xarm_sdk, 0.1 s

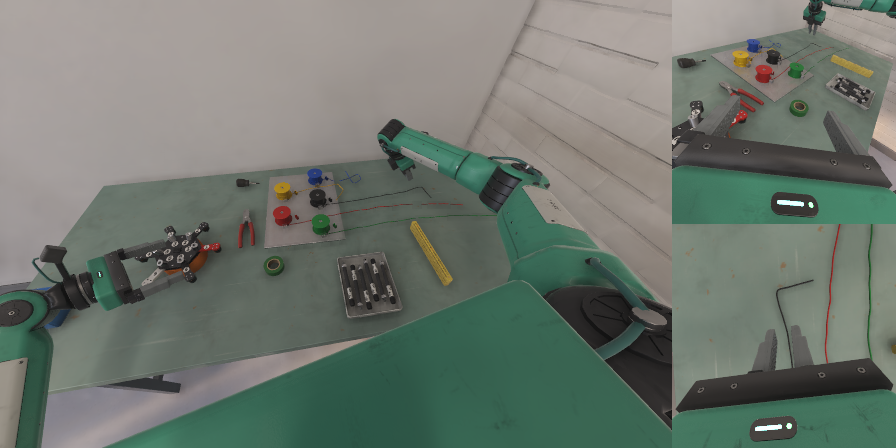R 696 -529 91, -4 -50 -86, -100 9 0, 20. L 511 249 189, 39 -87 -30, -91 -41 1, 110. Base. Head -20 50. Camera 127 -26 642, 60 -22 -77, -34 -94 0
right.set_servo_cartesian([696.3, -528.7, 91.2, 180.0, -30.2, -95.0])
right.set_gripper_position(153)
left.set_servo_cartesian([510.6, 248.7, 188.8, 177.7, -72.5, -63.5])
left.set_gripper_position(850)
base.move(0.0, 0.0, 0.0)
head.move(-19.8, 50.1)

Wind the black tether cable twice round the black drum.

right.set_servo_cartesian([697.1, -569.5, 71.9, 179.7, -22.3, -91.9])
left.set_servo_cartesian([510.8, 249.1, 188.7, 177.9, -72.5, -63.7])
head.move(-19.7, 50.1)
